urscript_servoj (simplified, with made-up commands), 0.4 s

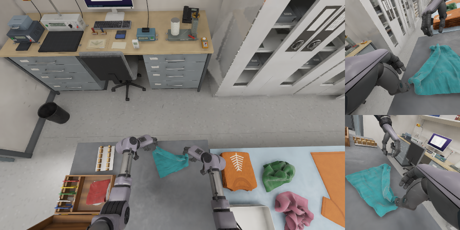R joints -13 -4 90 44 -57 -55, 331 -107 900, -7 30 -95, 76 63 14, 35, tips 15 22 124, 23 72 125, 5 72 125, -11 40 66, -27 38 59. L joints 3 -1 75 44 -65 -61, 404 131 896, -13 -22 -97, -63 77 -8, 35, tips 15 -22 124, 23 -72 125, 5 -72 125, -11 -40 66, -27 -37 59. Torso joints 729. Base. Camera 220 -2 1819, 41 -1 -91, -3 -100 0
right: servoj([-0.2317, -0.0638, 1.5789, 0.7603, -0.9985, -0.9572])
right: rq_move(161)
right: set_thumb([0.015, 0.022, 0.124])
right: set_index([0.023, 0.072, 0.125])
right: set_middle([0.005, 0.072, 0.125])
right: set_ring([-0.011, 0.040, 0.066])
right: set_little([-0.027, 0.038, 0.059])
left: servoj([0.0546, -0.0120, 1.3053, 0.7646, -1.1395, -1.0697])
left: rq_move(161)
left: set_thumb([0.015, -0.022, 0.124])
left: set_index([0.023, -0.072, 0.125])
left: set_middle([0.005, -0.072, 0.125])
left: set_ring([-0.011, -0.040, 0.066])
left: set_little([-0.027, -0.037, 0.059])
set_torso([0.729])
set_base([0.000, 0.000, 0.0000])

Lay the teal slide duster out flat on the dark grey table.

right: set_ring([-0.012, 0.041, 0.066])
left: rq_move(160)
left: set_thumb([0.015, -0.021, 0.125])
left: set_middle([0.005, -0.073, 0.125])
left: set_ring([-0.012, -0.040, 0.065])
set_base([-0.008, -0.041, 0.1179])
